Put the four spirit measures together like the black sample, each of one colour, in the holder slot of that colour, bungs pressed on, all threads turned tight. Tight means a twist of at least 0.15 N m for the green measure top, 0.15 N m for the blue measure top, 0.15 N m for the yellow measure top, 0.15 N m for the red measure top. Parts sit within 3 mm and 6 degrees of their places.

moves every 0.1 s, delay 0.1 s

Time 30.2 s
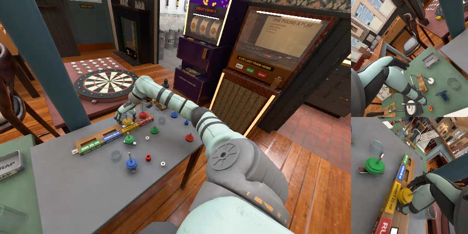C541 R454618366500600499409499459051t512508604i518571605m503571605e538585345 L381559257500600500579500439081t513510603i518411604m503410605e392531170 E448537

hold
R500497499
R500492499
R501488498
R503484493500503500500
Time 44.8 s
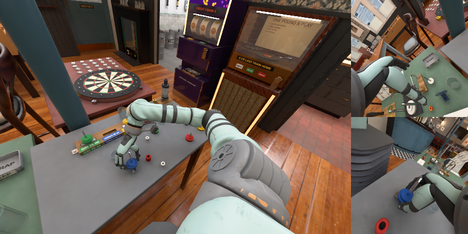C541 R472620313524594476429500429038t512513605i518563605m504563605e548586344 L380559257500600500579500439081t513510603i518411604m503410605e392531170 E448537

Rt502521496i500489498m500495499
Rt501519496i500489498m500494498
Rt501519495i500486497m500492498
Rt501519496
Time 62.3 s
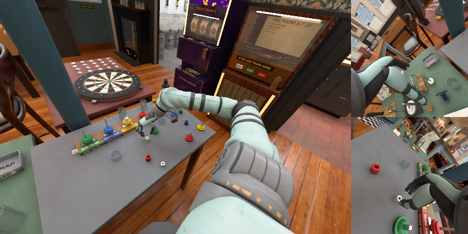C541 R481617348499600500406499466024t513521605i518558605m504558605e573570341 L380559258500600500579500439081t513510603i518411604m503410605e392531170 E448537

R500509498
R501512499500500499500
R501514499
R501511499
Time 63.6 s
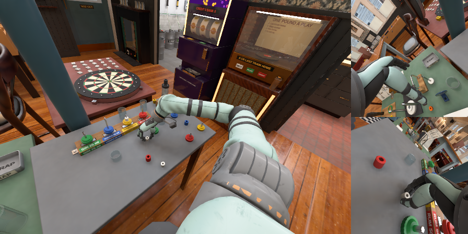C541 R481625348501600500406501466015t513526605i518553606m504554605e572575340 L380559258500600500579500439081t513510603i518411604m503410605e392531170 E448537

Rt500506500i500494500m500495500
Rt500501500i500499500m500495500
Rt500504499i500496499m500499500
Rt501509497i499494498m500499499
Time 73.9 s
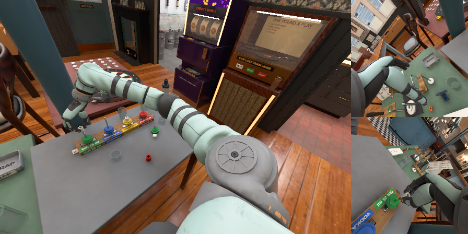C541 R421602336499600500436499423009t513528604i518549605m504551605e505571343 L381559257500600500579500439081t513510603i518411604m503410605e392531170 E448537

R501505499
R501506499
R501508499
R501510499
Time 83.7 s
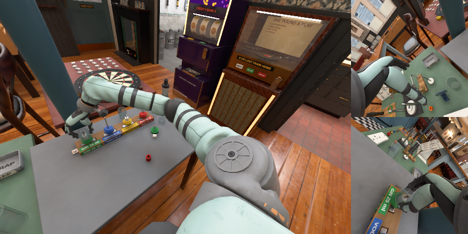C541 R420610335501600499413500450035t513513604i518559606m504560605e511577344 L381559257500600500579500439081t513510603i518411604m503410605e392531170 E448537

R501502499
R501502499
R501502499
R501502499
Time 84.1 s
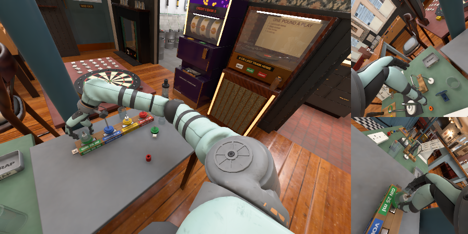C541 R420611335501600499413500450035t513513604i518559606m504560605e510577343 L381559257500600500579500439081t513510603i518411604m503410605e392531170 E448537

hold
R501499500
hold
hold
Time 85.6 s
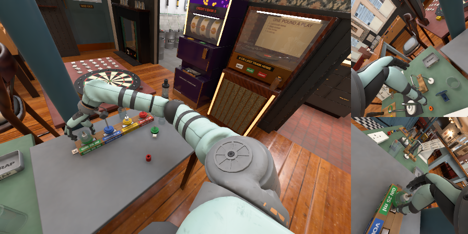C541 R420612335501600499413500450051t513506605i518570606m504569605e510578343 L381559257500600500579500439081t513510603i518411604m503410605e392531170 E448537

hold
R501497499t499502500
R501493499
R501487499
R504481500
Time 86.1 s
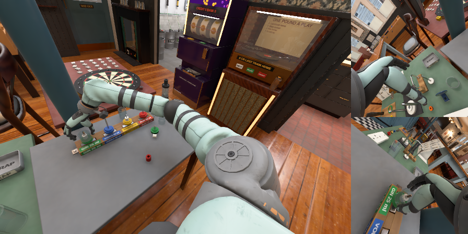C541 R420611335501600499413500450050t513508605i517571605m504570605e510577343 L381559257500600500579500439081t513510603i518411604m503410605e392531170 E448537

R508476502
R518478507
R529482511
R539488514e532498509
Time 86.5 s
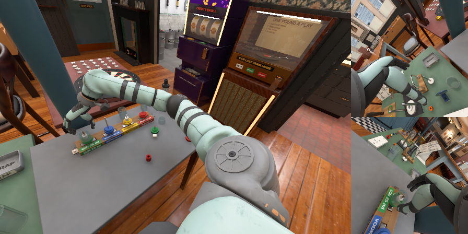C541 R424602337501600499413500450049t512509605i517571605m504570605e514573346 L381559257500600500579500439081t513510603i518411604m503410605e392531170 E448537

R546493517
R548498519500500500500
R548501519
R549504519
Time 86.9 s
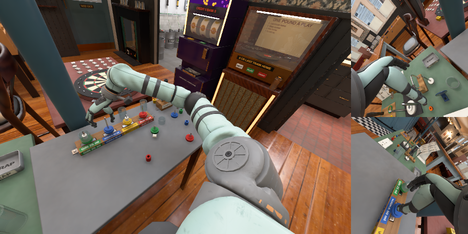C541 R442599344500600499413500451049t512509605i517571605m504570605e532572350 L381559257500600500579500439081t513510603i518411604m503410605e392531170 E448537

R549506519
R548508518500499499500
R548511518
R546513518500500500500
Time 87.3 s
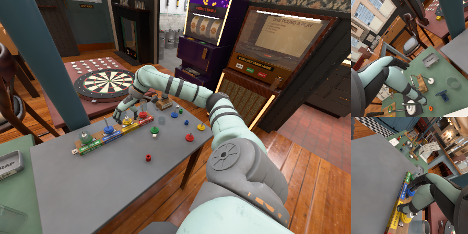C541 R463602353500600500413500450049t512509605i517571605m504570605e552569349 L381559257500600500579500439081t513510603i518411604m503410605e392531170 E448537

R545514517
R539515514
R531515511
R521514508501500499500
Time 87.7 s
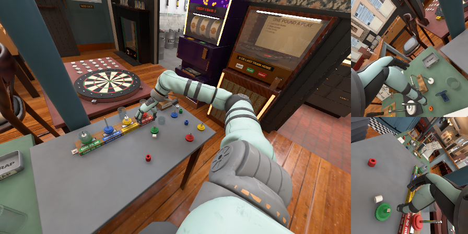C541 R482609360499600500413499450049t512509605i517571605m504570605e567567344 L380559257500600500579500439081t513510603i518411604m503410605e392531170 E448537

R512512504
R505507501
R502501499
hold
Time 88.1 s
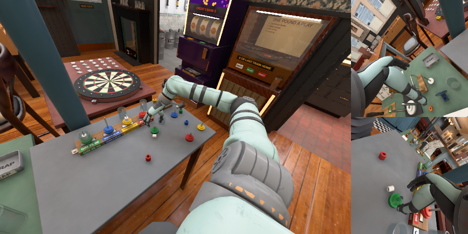C541 R488614363500600500413500450049t512509605i517571605m504570605e571568342 L380559258500600500579500439081t513510603i518411604m503410605e392531170 E448537

hold
R500505498
R500513498
R500518499
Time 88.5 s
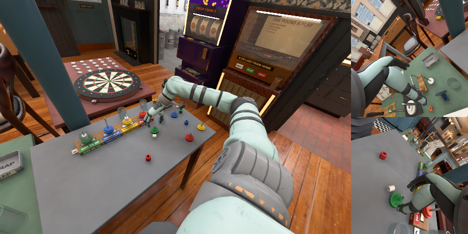C541 R488615363500600500413500450049t512509605i517571605m504570605e571568342 L380559257500600500579500439081t513510603i518411604m503410605e392531170 E448537

R500520499
R501518499
R501512498
R500505498
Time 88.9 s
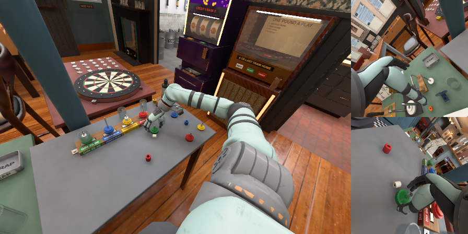C541 R488624363500600500413500450049t512509605i517571605m504570605e570574341 L380559257500600500579500439081t513510603i518411604m503410605e392531170 E448537

hold
hold
hold
R501498499t500504500i500495500m500495500
hold
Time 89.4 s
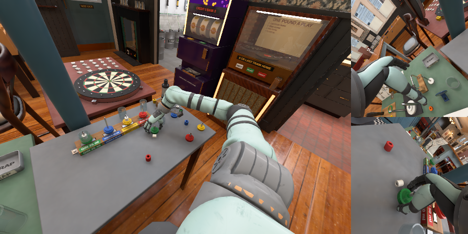C541 R488626362500600500413500450049t512509605i517571605m504570605e570575341 L380559257500600500579500439081t513510603i518411604m503410605e392531170 E448537

Rt500504500i500495500m500495500
Rt500504500i500495500m500495500
Rt500504500i500495500m500495500
Rt500504500i500495500m500495500
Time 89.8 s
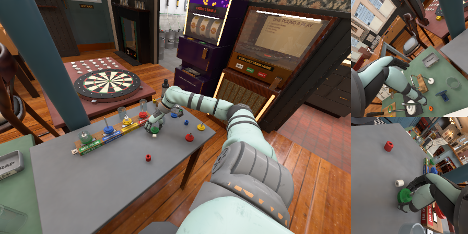C541 R488626362500600500413500450039t513513605i517564605m504564606e570575341 L380559257500600500579500439081t513510603i518411604m503410605e392531170 E448537

Rt500499499i500495500m500500499
Rt500503499i500499500m500498499
Rt501510499i500496500m500497499
Rt501517498i500493499m500494499
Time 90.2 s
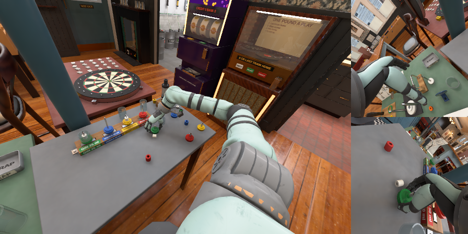C541 R488626362500600500413500450037t513512604i517561605m504563605e570575341 L380559257500600500579500439081t513510603i518411604m503410605e392531170 E448537

Rt501518497i500491498
R500499499t501518496i500489497m500492498
hold
Rm500492498
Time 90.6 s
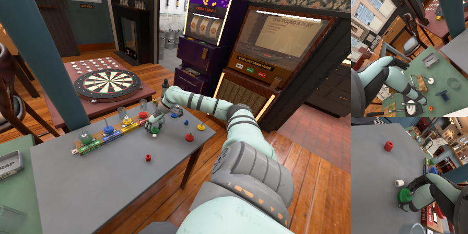C541 R488626363500600500413500450034t513515605i518561605m504562605e570575341 L380559257500600500579500439081t513510603i518411604m503410605e392531170 E448537

R501496499
R500490499
R498482498500499500500
R494474496500497500500
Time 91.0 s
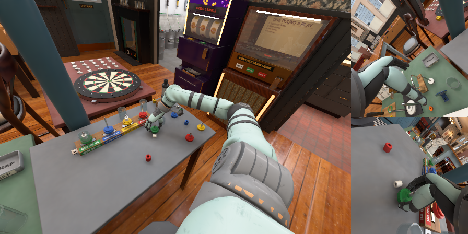C541 R488624362500600500413500450034t513515604i518561605m503562605e570574341 L380559257500600500579500439081t513510603i518411604m503410605e392531170 E448537

R487468493500495500500
R476465489500492500500
R468466486500489500500
R461469484500487500500
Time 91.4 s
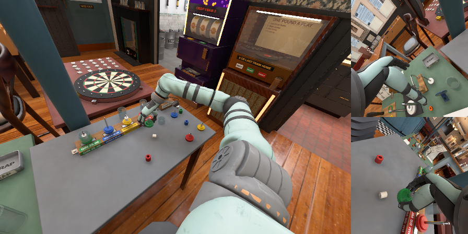C541 R479610359500600500419500442034t513515604i518561605m503562605e565569345 L380559258500600500579500439081t513510603i518411604m503410605e391531170 E448537

R458473482500486500500
R456477480500485500500
R455480480500485501500
R454483480500485501500
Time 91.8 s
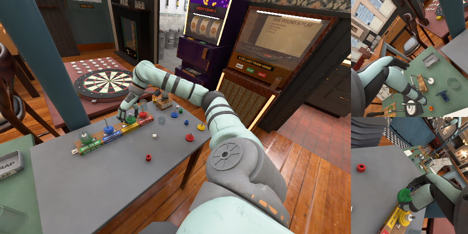C541 R461600351501600500434500425034t513515604i518561605m503562605e545569350 L381559257500600500579500439081t513510603i518411604m503410605e392531170 E448537

R453487479500484500500
R452490479500484500500
R453494479500485501500
R454499480501485501500
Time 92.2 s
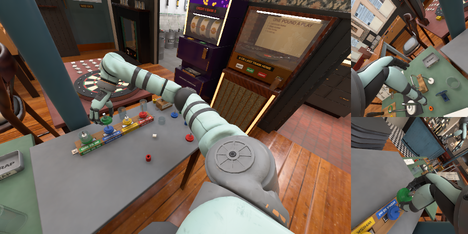C541 R439595343501600499454500411033t513515604i518561605m503560605e519567348 L381559257500600500579500439081t513510603i518411604m503410605e392531170 E448537

R460504482501486501500
R469510485500489501500
R480514490500493501500
R490514496501497501500
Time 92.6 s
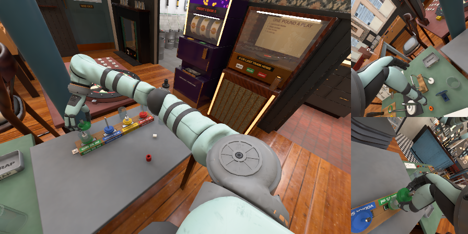C541 R423598336501600499472500404033t513515604i518561605m503560605e497565340 L381559257500600500579500439081t513510603i518411604m503410605e392531170 E448537

R497510499501499501500
R501504500
R502500500
hold
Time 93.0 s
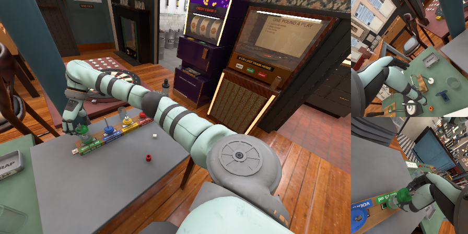C541 R421602335500600500474500403033t513515604i518561605m503560605e492567336 L381559257500600500579500439081t513510603i518411604m503410605e392531170 E448537

hold
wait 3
R503499500
hold
hold
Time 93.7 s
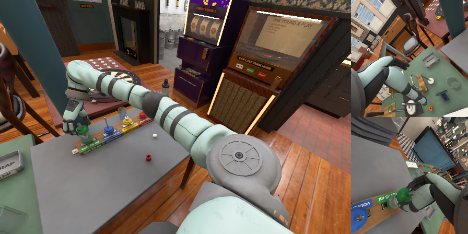C541 R421602336500600500474500403033t513515604i518561605m503560605e493567337 L381559257500600500579500439081t513510603i518411604m503410605e392531170 E448537

R501498499
hold
R500500499
R499502499
R499502499
R500503499
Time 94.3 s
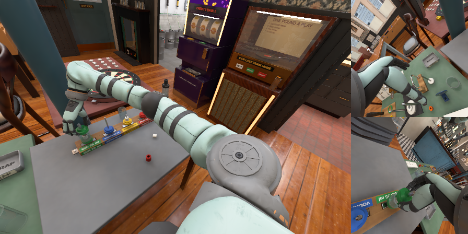C541 R420603336500600500474500403033t513515604i518561605m503560605e492567336 L381559257500600500579500439081t513510603i518411604m503410605e392531170 E448537

R501503499
R502503499i499488497m501494498
R502503499
R501503499
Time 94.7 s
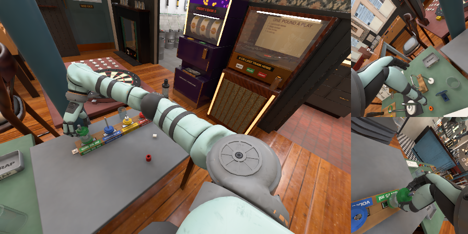C541 R420605336500600500474500403033t513515604i518561605m503560605e492568336 L381559257500600500579500439081t513510603i518411604m503410605e392531170 E448537

hold
hold
R501499499500522500500t501520496
R500499500500545500500t501522495i499487497m500494498
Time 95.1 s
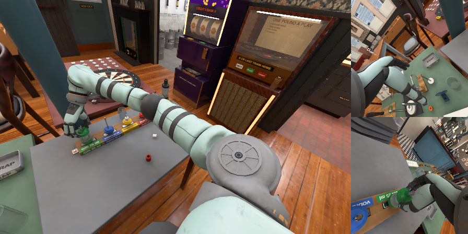C541 R420606335500600500474500403033t513515604i518560605m504560605e491568336 L381559257500600500579500439081t513510603i518411604m503410605e392531170 E448537

R502499501500553500500t502522495
R502500500500553501500
R501500500500553501500m501493498e531505510
R501499500500553501500
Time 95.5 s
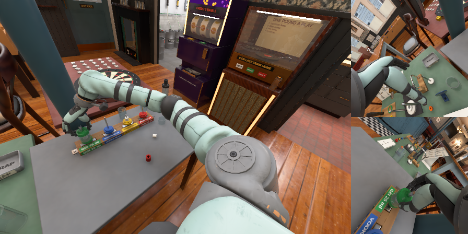C541 R420606336501600501415501447033t512515604i518560605m503560605e509573344 L381559257500600500579500439081t513510603i518411604m503410605e392531170 E448537

R501499500500553501500
R501499499500553501500
R501499499500553501500
R501499499500553501500
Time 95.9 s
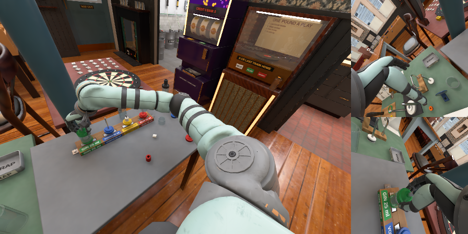C541 R420606336501600500403501524033t512515604i518560605m504560605e514572346 L380559258500600500579500439081t513510603i518411604m503410605e392531170 E448537

R502499499500553500500
R502499499501554500500
R501499499501554499500
R501499499501549499500
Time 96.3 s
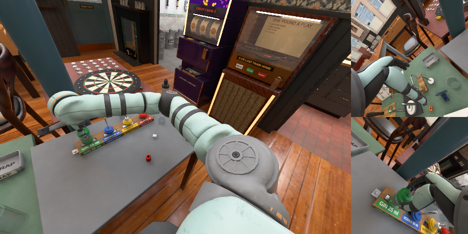C541 R420606336499600499451501587033t512515604i518560605m504560605e503569343 L380559258500600500579500439081t513510603i518411604m503410605e392531170 E448537

R501499499501531500500t504522495
R501498499501511500500
hold
R502499499
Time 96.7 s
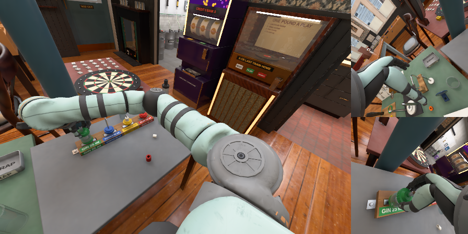C541 R420606336499600500496500600033t512515604i518560605m504560605e493564338 L381559258500600500579500439081t513510603i518411604m503410605e392531170 E448537

Rt503517497i499490498m500495499
R501499499500499500500t501506499i499496499m500498499
R501499499500498500500t500499500i500501500m500501500
R501499499500497500500t500498500i500501500m500501500
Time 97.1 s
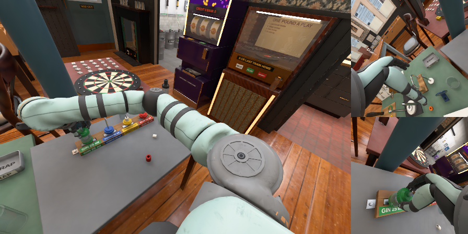C541 R420606336500600500496500600033t513515605i518561605m504561605e493564337 L381559257500600500579500439081t513510603i518411604m503410605e392531170 E448537

R501499499500495500500t500498500i500501500m500502500
R501499499500488500500t500498500i500502500m500502500
R501499499500479500500t500495500i500506500m500506500
R501499499500467500500t500496500i500507500m500507500
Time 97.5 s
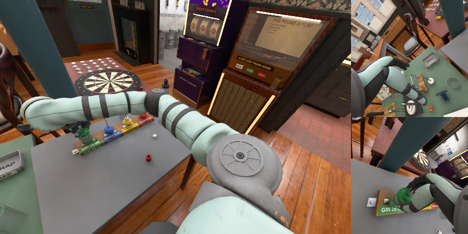C541 R420606336500600500485500599038t513513605i518563605m504563605e495566339 L381559257500600500579500439081t513510603i518411604m503410605e392531170 E448537

R501499499500456500500i500505500
R501499500499452500500t500499500i500502500m500502500
R501498500499452501500
R501498499500451501500
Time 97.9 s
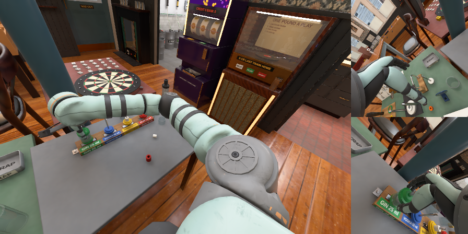C541 R420607336501600500431501573048t513509605i518569605m504569605e507571344 L381559257500600500579500439081t513510603i518411604m503410605e392531170 E448537

R501499499500451501500t500501500
R501498500499451501500
R501498501499452500500
R501498500499452500500
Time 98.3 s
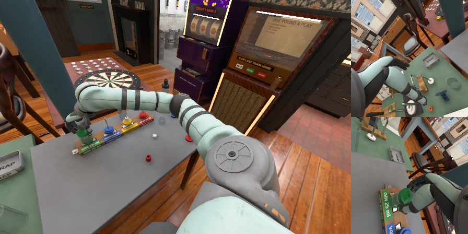C541 R420607335500600501400500506048t513509605i518569605m504569605e515573346 L380559257500600500579500439081t513510603i518411604m503410605e392531170 E448537

R501498499499451500500e479506491
R501498499499451500500
R501499499500451500500
R501498499500451500500
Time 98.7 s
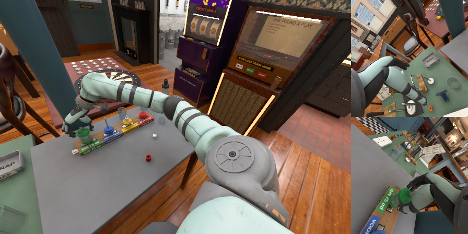C541 R420606336500600500423500437047t513510605i518570605m504569605e508574343 L381559257500600500579500439081t513510603i518411604m503410605e392531170 E448537

R501498499500455500500
R501498498500472500500
hold
hold
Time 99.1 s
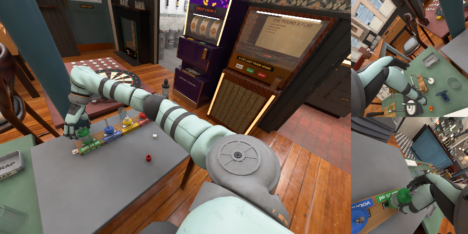C541 R420607336499600499473499404047t513510605i518570605m504569605e493569336 L381559257500600500579500439081t513510603i518411604m503410605e392531170 E448537

hold
R502498501t500503500i500497500m500498500
R502498501501501500500t500505500i500495500m500496500
Rm500495500
